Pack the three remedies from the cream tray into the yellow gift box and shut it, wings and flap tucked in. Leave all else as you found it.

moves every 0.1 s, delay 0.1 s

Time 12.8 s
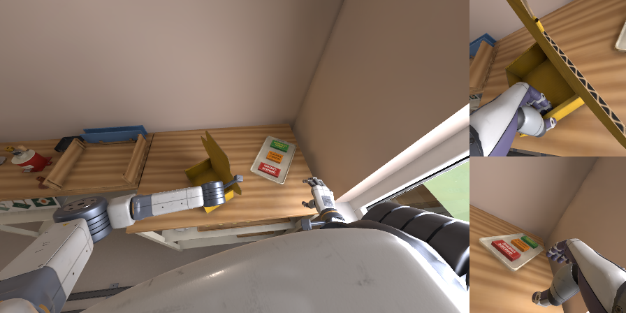C553 R573654320491585552514450585075t515502624i521592626m504592625r488593622l473594607e569609194 L481667318518598487555479419005t515465625i521444626m504445625r487446622l472448609e407602277 E482553

L511501514500475500500e529505511
L510500515500474500500e529505509
L508500517500474500500e529506507
L506501519500475500500e529506505
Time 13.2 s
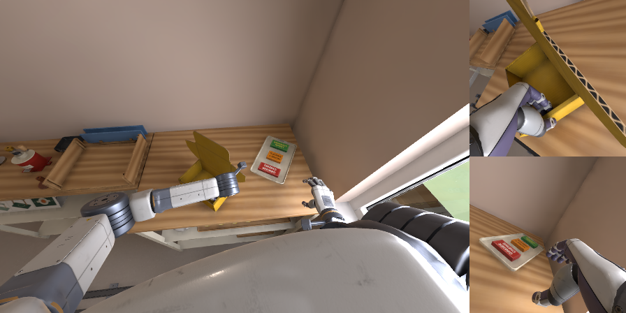C553 R573654320491585552514450585075t515502624i521592626m504592625r488593622l473594607e569609194 L486667325521598494580479444005t515465625i521444626m504445625r487446622l472448609e418604281 E482553

L504501519500475500500e528504505
L503500520500475500500e527502505
L501500521500474500500e525497508
L499501521500475500500e522491512
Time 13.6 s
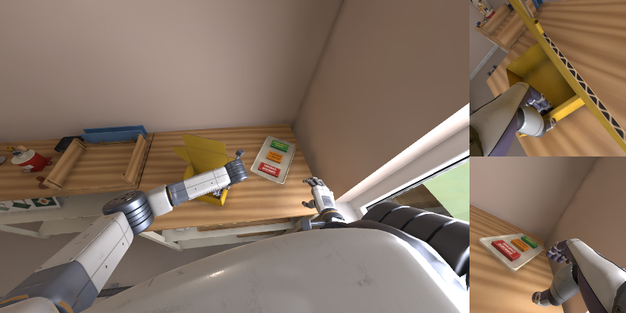C553 R573654320491585552514450585075t515502624i521592626m504592625r488593622l473594607e569609194 L487667333522598502595479475005t515465625i521445625m504445625r487446622l472448610e429606283 E482553

L498500518500479500500e517488512
L498500514500484500500e513491509
L499500508500491500500
hold
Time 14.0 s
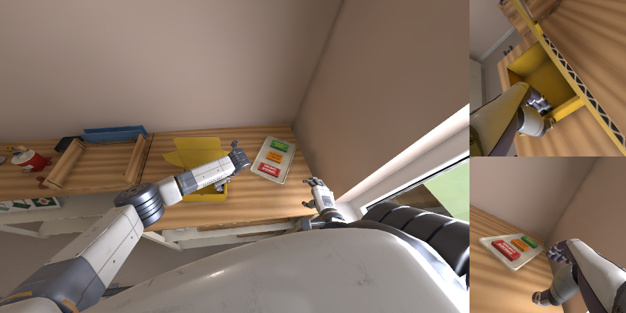C553 R573654320491585552514450585075t515502624i521592626m504592625r488593622l473594607e569608194 L487667339521598507598479501005t515465625i521445625m504445625r487446622l472448610e437602287 E482553

hold
hold
Rt500505500i500497500m500496500r500496500l500496501 Lt500491498i500503499m500503499r501502499
Lt500501500i500501500m500501500r500499500
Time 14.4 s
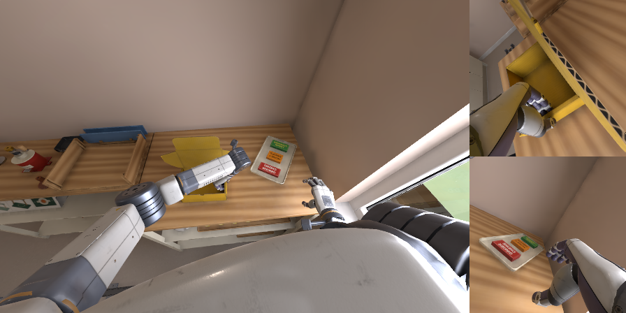C553 R573654320491585552514450585075t515502624i521592626m504592625r488593622l473594607e569608194 L487667340520598507598479503005t515465625i521445625m504445625r487446622l472448610e438602287 E482553

Rt500504500i500497500r500496500l500497501 Lt500502500i500498500m500498500r500498500l500498500
Rt500503500i500499500m500499500 Lt500504500i500496500m500495500r500495500l500495500
Rt500509500i500496500m500498500 Lt500509499i500488500m500487500r500492499l500485500
Rt500500501i500499500m500499500 Lt500518499i500481500m500480500r500480500l499479500
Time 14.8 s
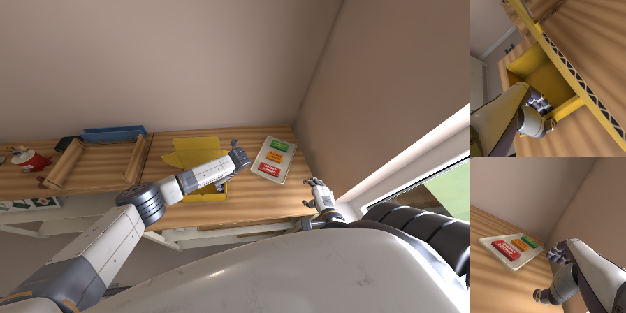C553 R573654320491585552514450585067t515507624i521588626m504588625r488588622l473590609e569608194 L487667340520598507598479503012t515469625i521442625m504442626r487442622l472445610e438602287 E482553

Rt500498500 Lt500513500m500486500l500483500
Lt500508500m500491500r500487500l500489500
Lt500501500l501493499
Li500499500
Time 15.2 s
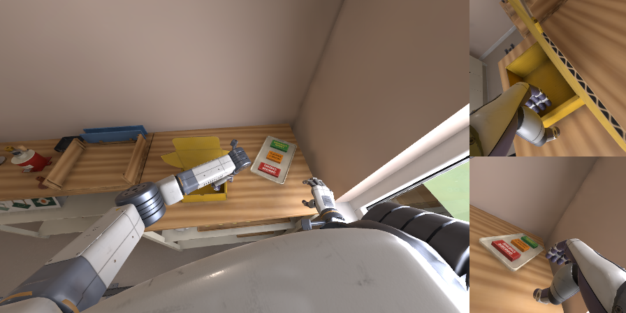C553 R573654320491585552514450585066t515507625i521587626m504587625r488588622l473590609e569608194 L487667340520598507598479503044t515483625i521424625m504425626r487424622l472425610e438602287 E482553

hold
hold
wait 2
L499492500
L499477500501500500500e491488508
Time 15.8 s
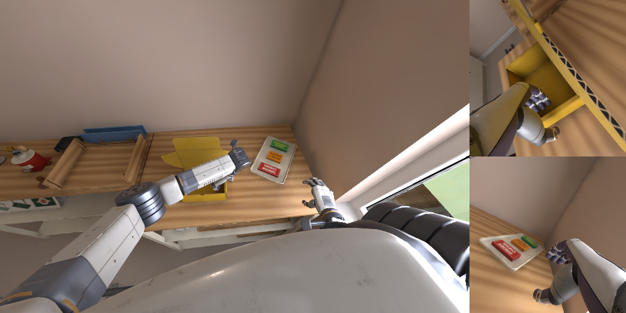C553 R573654320491585552514450585066t515506624i521587626m504587625r488588622l473590609e569608194 L487667340520598507598479503044t515483625i521424625m503424626r487423621l473421609e438602287 E482553

L489465499505501500500e475482509
L472463497512502500500e454484502
L456469495519502500500e440495487
L446477493523503499500
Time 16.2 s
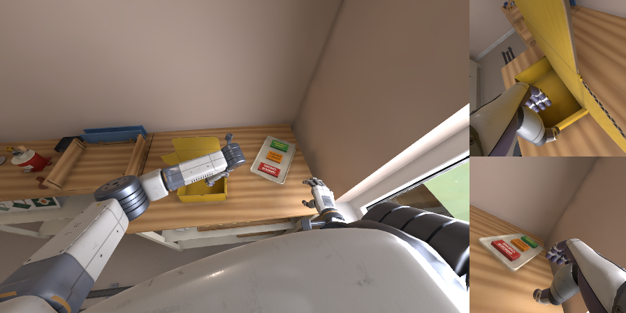C553 R573654320491585552514450585066t515506624i521587626m504587625r488588622l473590609e568608194 L479654339520596518598480498044t515483625i521424625m503424626r487423621l473421609e427597289 E482553

L442483493525504499500
L441486493526504500500e434499460
R498501507497498501500 L443486496527504500500e442507448
R494502519492495503500e515515521 L443488498527503499500e450514437
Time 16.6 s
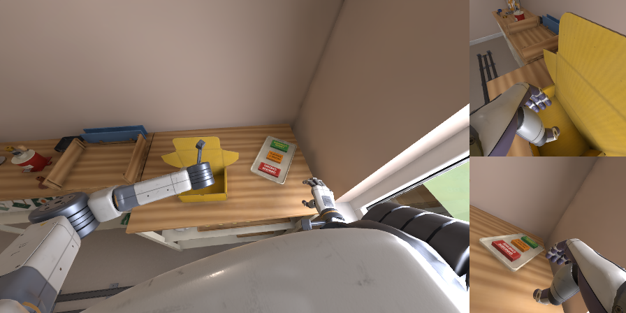C553 R573654320490585552514450585066t515506624i521587626m504587625r488588622l473590609e569608194 L456646338523584550597482486044t515483625i521424625m504424626r487423621l473421609e401596277 E482553

R487504533486490507500e536523541 L442489501527503499500e457514430
R480508544478486511500e553527565 L441491505527504500500e465511429
R475508551472488509500e548531586 L441493510527504500500e474508432
R473503554469496502500e528532601 L442495514527503500500e485508439
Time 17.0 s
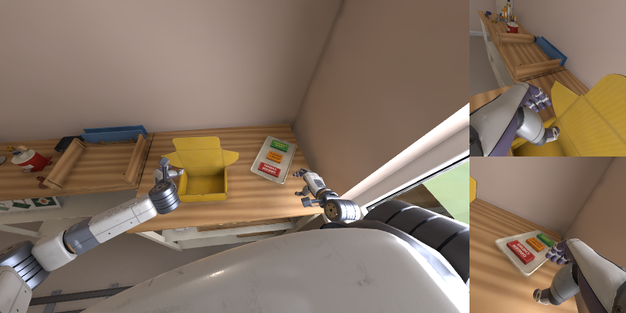C553 R566657333474593528504472596066t515506624i521587626m504587625r488588622l473590609e582617211 L433641340527560576596488475044t515483625i521424625m504424626r487423621l473421609e382601250 E482553

R474498551471504493500e507528602 L445497516525503500500e494510451
R476496545477511487500e488522593 L450500517521503500500e504515462
R477496539483514484500 L456501518518503500500e519528467
R474499537490519481500 L457503523514501500500e529534477
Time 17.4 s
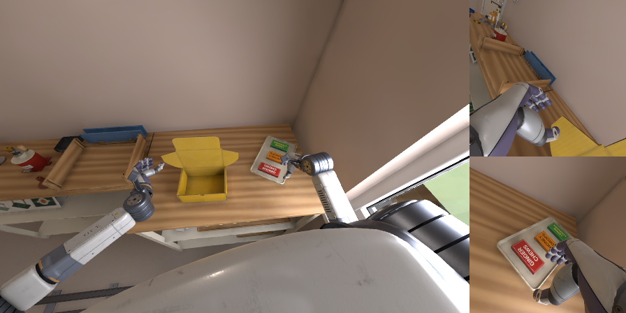C553 R556657351484599494511508599066t515506624i521587626m504587625r488588622l473590609e587628249 L412638347531533589595498468044t515483625i521424625m504424626r487423621l473421609e379604229 E482553

R471503536496522479500 L456505527509500499500e531531493
R471505530502520481500 L462506529503499499500e523520507
R476506521505514486500 L474507525498499499500e514510515
R486505510505508492500 L487504517497498499500e507504514
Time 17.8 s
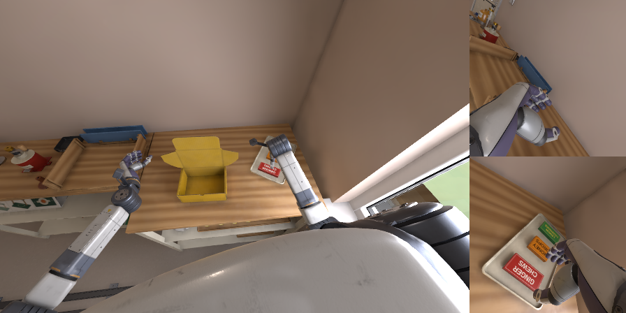C553 R546658364508599491540505592066t515506624i521587626m504587625r488588622l473590609e570632273 L396639357532524592594501466044t515483625i521424625m504424626r487423621l473421609e389615225 E482553

R495502503 Le503501507
L500500500499499500500
R501500499500500500500
R500501500
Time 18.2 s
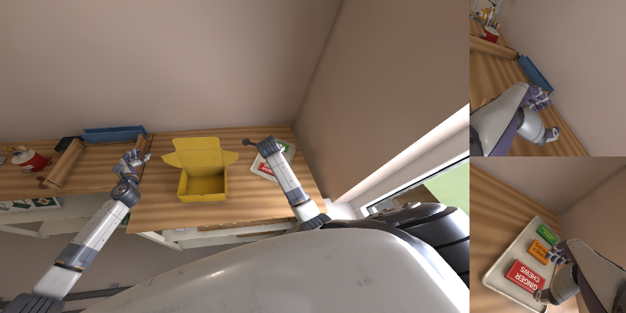C553 R544659367512599494544500590066t515506624i521587626m504587625r488588622l473590609e564632276 L394640360531526591595500467044t515483625i521424625m504424626r487423621l473421609e390616229 E482553

L499501501
hold
R500501499
R502511499
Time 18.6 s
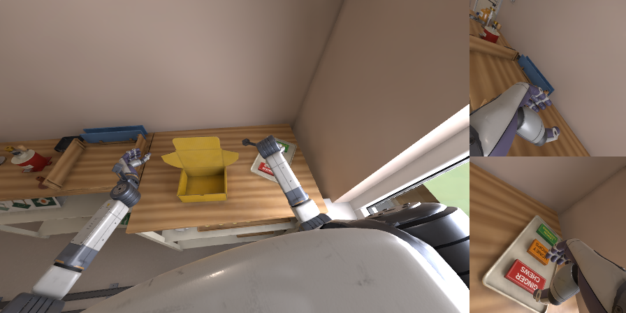C553 R544659366512599494545500589066t515506624i521587626m504587625r488588622l473590609e565632276 L394640360531526591595500467044t515483625i521424625m504424626r487423621l473421609e390616228 E482553

R503524498
R503535498
R503541498
R504538498
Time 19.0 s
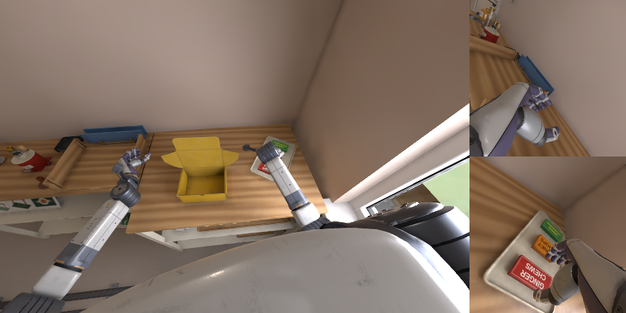C553 R545669366512599494545500590066t515506624i521587626m504587625r488588622l473590609e565633273 L394640360531526591595500467044t515483625i521424625m504424626r487423621l473421609e390616229 E482553

R503530498
R501517499
hold
R500501500
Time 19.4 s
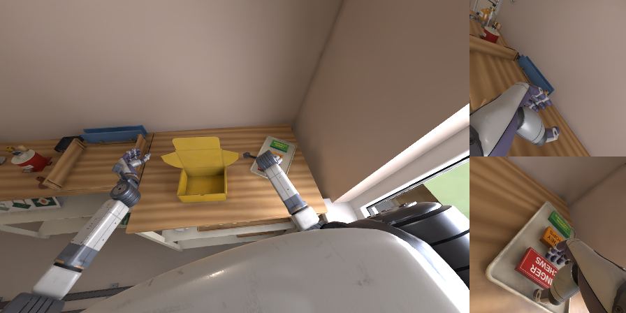C553 R546680365512599494545500590066t515506624i521587626m504587625r488588622l473590609e565633270 L394640360531526591595500467044t515483625i521424625m504424626r487423621l473421609e390616229 E482553

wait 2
Rt500510500i500492500m500490500r500491500l500489500
Rt500512500i500489500m500488500r500488500l500487500
Rt500512500i500489500m500488500r500488500l500488500
Rt500504500i500495500m500495500r500495500
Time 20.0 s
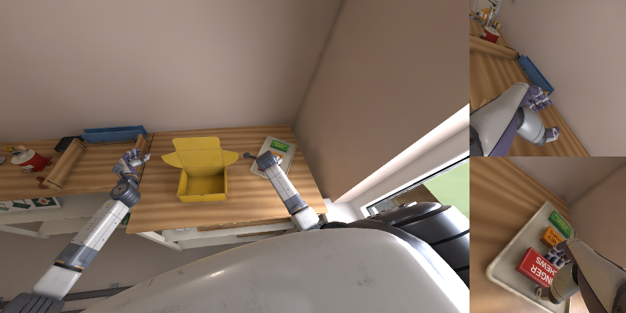C553 R546680365512599494545500590052t515513624i521581626m504579626r488581622l473580609e565633270 L394640360531526591595500467044t515483625i521424625m504424626r487423621l473421609e390616229 E482553

Rt500499500i500499500m500499500r500494500l500496500
Rt500504499i500498499m500499499r500499500
Rt500509499i500496499m500498499
Ri500496499r500499500
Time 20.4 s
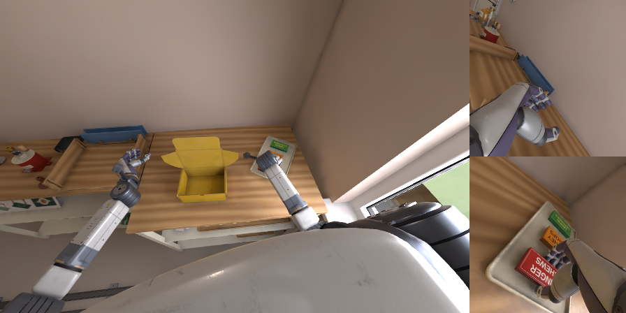C553 R546680365512599494545500590048t515514625i521577626m504576626r487575622l473574609e565633270 L394640360531526591595500467044t515483625i521424625m504424626r487423621l473421609e390616229 E482553

Rt500510499i500495500m500497500l500498500
Rr500499499
R499494500r500498499
R498480501m500497499e504499504
R494466500500497500500i500495499r500499500
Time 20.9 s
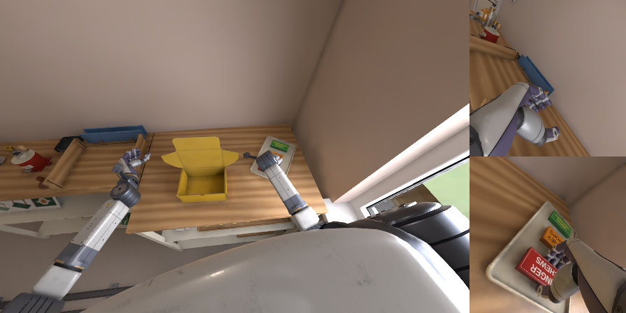C553 R546679365512599494545500590046t515515624i521576626m504576626r487576622l473572609e565633270 L394640360531526591595500467044t515483625i521424625m504424626r487423621l473421609e390616229 E482553

R487456497500491500500
R481459492500485500500
R477470489500480500500
R476485486500477500500
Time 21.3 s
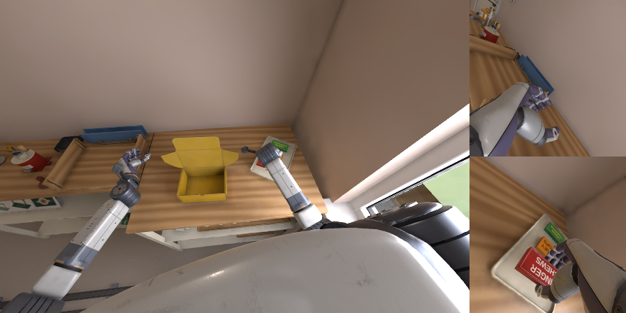C553 R541664364513599496534500594046t515515624i521576625m504576625r487576622l473572609e567633272 L394640360531526591595500467044t515483625i521424625m504424626r487423621l473421609e390616228 E482553

R476495485500476500500
R477499484500476500500
R477500482500476500500
R477499480499476500500
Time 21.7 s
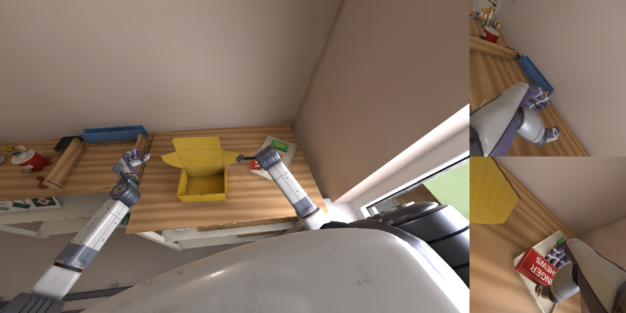C553 R531660358514599500502499600046t515515624i521576625m504576625r487576622l473572609e573632269 L394640360531526591595500467044t515483625i521424625m504424626r487423621l473421609e390616229 E482553

R476496477499476500500
R476493474500476501500e520493497
R477489471500476501500
R476486469500477500500t499509499
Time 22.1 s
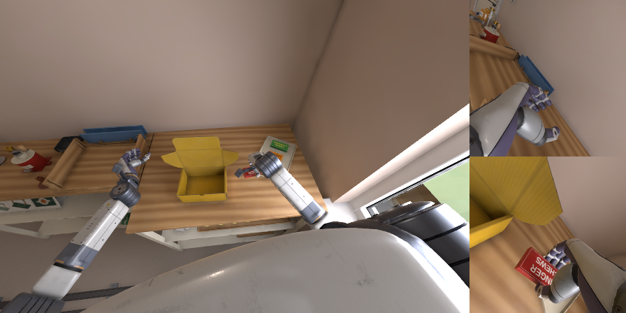C553 R522658349514599505468500595046t515515624i521576625m504576625r487576622l473572609e580630267 L394640360531526591595500467044t515483625i521424625m504424626r487423621l473421609e390616229 E482553

R474484467500476500500
R471485469500476500500
R469488477499476501500
R465492485499476501500
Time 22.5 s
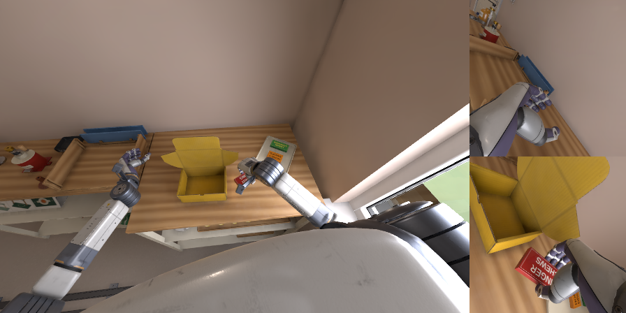C553 R511653337511599509439500579046t515515624i521576625m504576625r487576622l473572609e586627268 L394640360531526591595500467044t515483625i521424625m504424626r487423621l473421609e390616229 E482553

R462496493500477500500
R459498498500476500500
R458500501500476500500
R458502504499476501500
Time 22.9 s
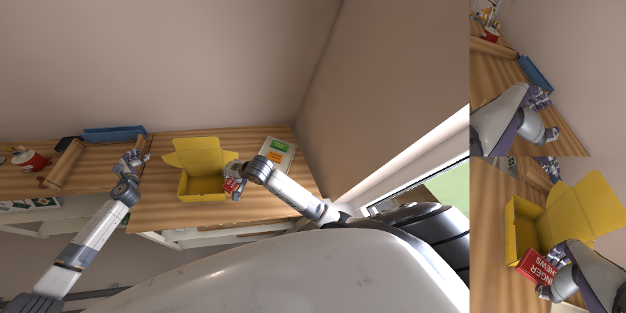C553 R496650332508599512416500554046t515515624i521576625m504576625r487576622l473572609e582627277 L394640360531526591595500468044t515483625i521424625m504424626r487423621l473421609e390616229 E482553

R457503506499477501500
R456504509500477500500
R454505511500477500500
R455505512500477501500
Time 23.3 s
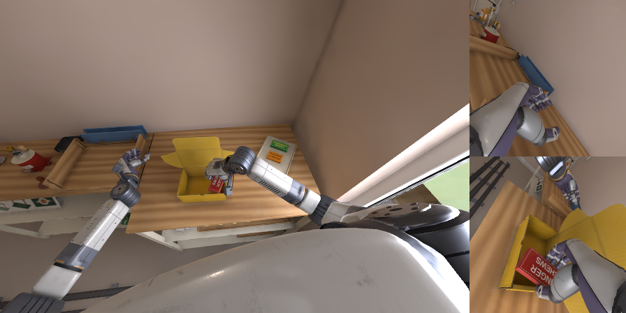C553 R478652334504599514403501523046t515515624i521576625m504576625r487576622l473572609e571625290 L394640360531526591595500468044t515483625i521424625m504424626r487423621l473421609e390616229 E482553

R462504511500480501500
R472503508500485501500
R486502504
hold
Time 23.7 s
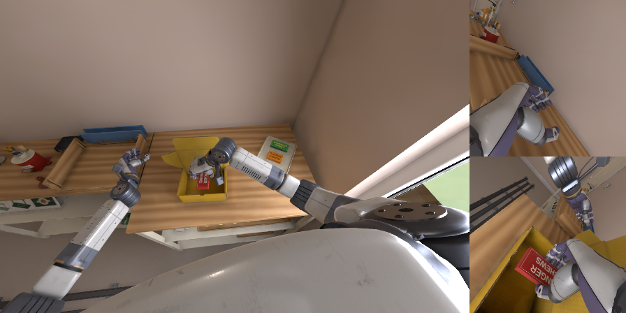C553 R463654338500599514400500495046t515515624i521576625m504576625r487576622l473572609e559622301 L394640360531526591595500468044t515483625i521424625m504424626r487423621l473421609e390616228 E482553

hold
hold
R500510501
R499521501
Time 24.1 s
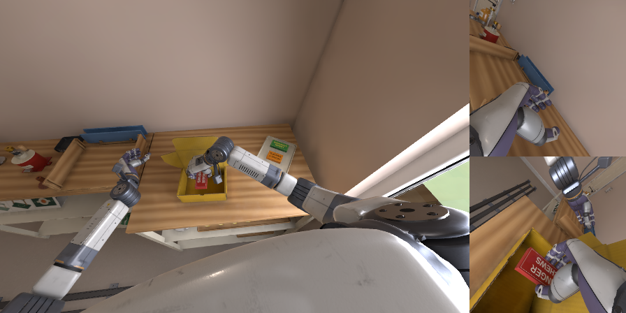C553 R461654339499599514400500494046t515515624i521576625m504576625r487576622l473572609e557621302 L394640360531526591595500467044t515483625i521424625m504424626r487423621l473421609e390616229 E482553

R499532501
R499536502
R500538502
R500538501
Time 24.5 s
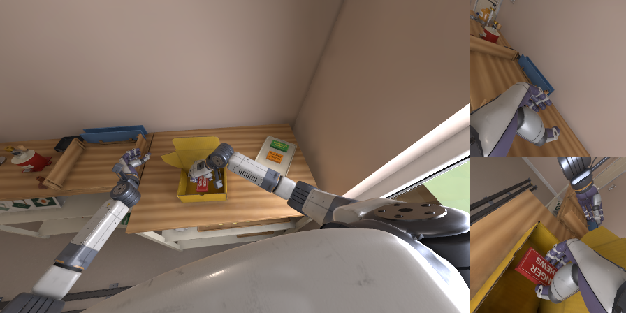C553 R461665340499599514400500494046t515515624i521576625m504576625r487576622l473572609e557623299 L394640360531526591595500467044t515483625i521424625m504424626r487423621l473421609e390616229 E482553

R501532501
R500524501
R500513501
R500505500
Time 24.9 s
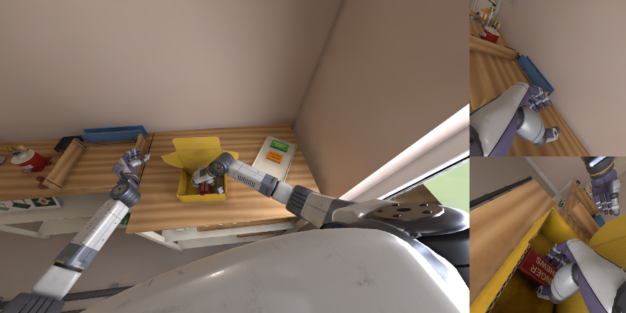C553 R461678340499599514400500494046t515515624i521576625m504576625r487576622l473572609e555625297 L394640360531526591595500467044t515483625i521424625m504424626r487423621l473421609e390616229 E482553

hold
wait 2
Rt500505500i500498500m500499500r500499500
Rt501500500i500499500m500499500r500499500
Rt500498500i500502500m500502500r500502500l500502500
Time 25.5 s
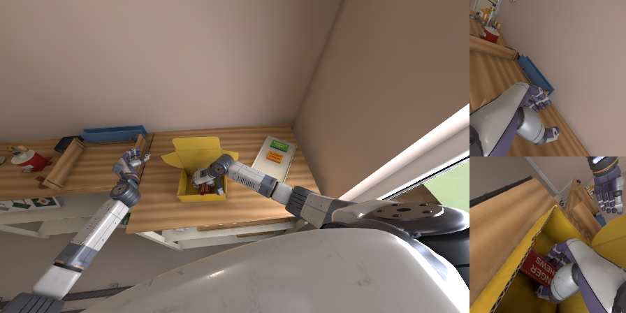C553 R461680340499599514400500494046t515515624i521576625m504576625r487576622l473572609e555625296 L394640360531526591595500467044t515483625i521424625m504424626r487423621l473421609e390616229 E482553

Rt500496500i500504500m500504500r500505500l500505500
Rt499490500i500512500m500512500r500512500l500514500
Rt500491500i500511500r500511500l500517500
Rt500494500
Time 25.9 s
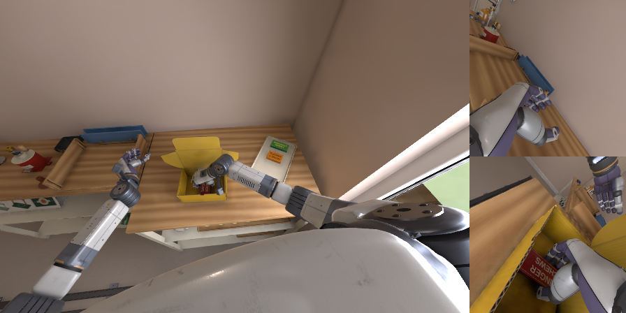C553 R461680340499599514400500494056t515510625i521581626m504581626r487581622l473578609e555625297 L394640360531526591595500467044t515483625i521424625m504424626r487423621l473421609e390616229 E482553

Rt500499500i500502500
R500491500l500501500
R500474500
R501456500
